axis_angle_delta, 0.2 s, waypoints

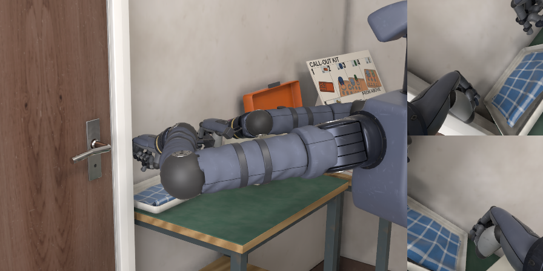R 675 157 107, 51 17 -84, 80 26 54, 0, tips 21 44 80, 18 48 125, 6 44 74, -10 40 66, -23 39 60. L 612 380 110, 46 15 -88, -89 8 -45, 0, tips 21 -44 80, 17 -48 125, 6 -43 75, -10 -40 66, -23 -39 60. Base. Camera -884 1220 687, 79 -55 -27, -57 -82 0

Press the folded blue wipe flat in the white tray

right position: -3.9 -1.3 3.3; rotation: -0.34 0.93 0.16 0.4; thumb: 0.0 0.0 0.0; index: 0.0 0.0 0.0; middle: 0.0 0.0 0.0; ring: 0.0 0.0 0.1; little: 0.0 0.0 0.1
left position: -4.0 -1.0 3.2; rotation: -0.12 0.96 -0.27 0.3; thumb: 0.1 0.0 0.1; index: 0.0 0.1 0.0; middle: 0.0 0.0 0.0; ring: 0.0 0.0 0.0; little: 0.0 0.0 0.0
base: 0.0 0.0 0.0
